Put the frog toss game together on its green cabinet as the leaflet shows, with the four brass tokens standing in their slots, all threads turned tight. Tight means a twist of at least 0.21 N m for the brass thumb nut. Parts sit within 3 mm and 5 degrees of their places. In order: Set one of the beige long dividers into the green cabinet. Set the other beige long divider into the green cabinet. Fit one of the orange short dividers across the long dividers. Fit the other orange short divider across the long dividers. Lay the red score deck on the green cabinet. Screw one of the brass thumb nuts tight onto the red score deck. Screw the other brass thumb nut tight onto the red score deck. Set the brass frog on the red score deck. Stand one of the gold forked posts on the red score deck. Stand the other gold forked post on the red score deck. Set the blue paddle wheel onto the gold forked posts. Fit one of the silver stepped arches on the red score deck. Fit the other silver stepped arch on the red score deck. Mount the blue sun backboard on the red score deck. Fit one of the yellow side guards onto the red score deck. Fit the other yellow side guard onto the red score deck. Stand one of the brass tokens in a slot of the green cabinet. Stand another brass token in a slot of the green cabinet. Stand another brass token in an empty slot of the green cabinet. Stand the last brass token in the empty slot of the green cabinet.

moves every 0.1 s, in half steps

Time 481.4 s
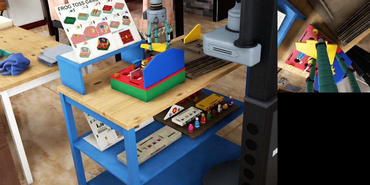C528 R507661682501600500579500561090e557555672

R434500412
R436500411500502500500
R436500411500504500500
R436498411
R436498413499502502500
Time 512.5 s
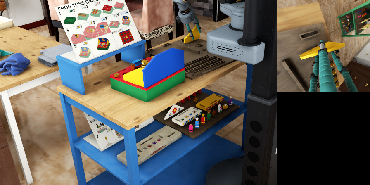C528 R572686801532587538533452581055e568589729

R500500500500500500460
R500500500500500500460
R500500500500500500462
hold
hold
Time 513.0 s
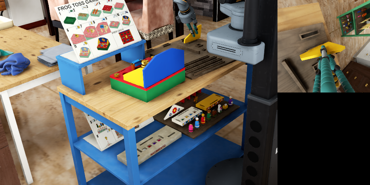C528 R572686801532587538533452581018e568589729

hold
hold
hold
hold
hold
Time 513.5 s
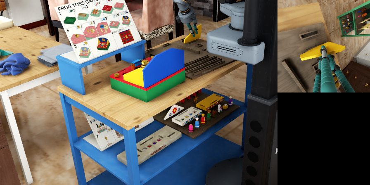C528 R572686801532587538533452581016e568589729

R501490498
R501476496
R499456492498506503500
R493442479496512505500
R480442454495518506500
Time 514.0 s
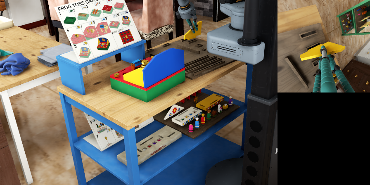C528 R572678799532588536538454580016e569581727

R470450425495524506500
R462464406492528507500
R460478399492530507500e479456465
R460486399492530507500e478464467
R463488399492532507500
